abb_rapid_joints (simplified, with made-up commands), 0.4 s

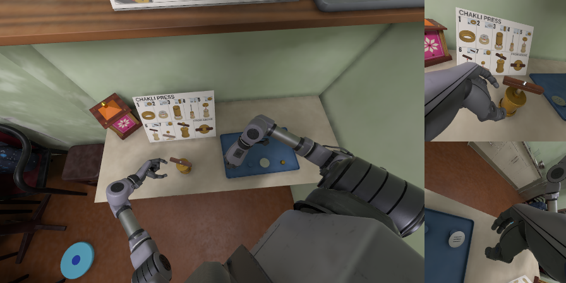R joints -19 39 113 -113 82 71, 278 -245 184, 32 -3 -95, -41 90 -17, 41, tips 15 19 124, 23 75 125, 5 75 125, -11 40 66, -27 38 59. L joints 17 3 60 -123 74 149, 475 35 145, -43 -57 -70, -84 54 8, 30, tips 15 -15 124, 23 -77 126, 5 -43 74, -11 -40 66, -27 -38 60. Torso joints 626. Base. Camera 201 -38 913, 26 -25 -93, -68 -73 0
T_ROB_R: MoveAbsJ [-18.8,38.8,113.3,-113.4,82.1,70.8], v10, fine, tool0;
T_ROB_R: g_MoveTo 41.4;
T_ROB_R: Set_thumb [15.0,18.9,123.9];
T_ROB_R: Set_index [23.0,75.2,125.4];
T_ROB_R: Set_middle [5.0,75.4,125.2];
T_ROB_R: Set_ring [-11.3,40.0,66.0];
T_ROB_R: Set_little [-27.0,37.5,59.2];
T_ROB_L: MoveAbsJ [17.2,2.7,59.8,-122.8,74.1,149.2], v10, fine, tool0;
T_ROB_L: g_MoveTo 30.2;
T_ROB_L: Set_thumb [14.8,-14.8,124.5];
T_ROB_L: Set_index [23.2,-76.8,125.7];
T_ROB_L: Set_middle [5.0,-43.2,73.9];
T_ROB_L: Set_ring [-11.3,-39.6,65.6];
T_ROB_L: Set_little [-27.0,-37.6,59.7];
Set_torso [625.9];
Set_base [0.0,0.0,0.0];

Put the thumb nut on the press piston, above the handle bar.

T_ROB_R: MoveAbsJ [-33.9,56.1,112.6,-106.9,67.1,68.8], v300, fine, tool0;
T_ROB_R: Set_thumb [15.1,18.7,123.9];
T_ROB_R: Set_index [22.7,75.2,125.3];
T_ROB_R: Set_middle [5.0,75.8,125.2];
T_ROB_R: Set_ring [-11.4,40.0,66.1];
T_ROB_R: Set_little [-26.6,37.5,58.7];
T_ROB_L: MoveAbsJ [28.8,-2.4,49.2,-131.3,84.9,144.5], v150, fine, tool0;
T_ROB_L: g_MoveTo 24.2;
T_ROB_L: Set_thumb [14.9,-18.5,124.4];
T_ROB_L: Set_index [22.0,-70.7,125.7];
T_ROB_L: Set_middle [5.0,-43.2,74.0];
T_ROB_L: Set_ring [-11.6,-40.3,65.1];
T_ROB_L: Set_little [-27.0,-37.6,60.1];
Set_base [0.0,0.1,0.0];
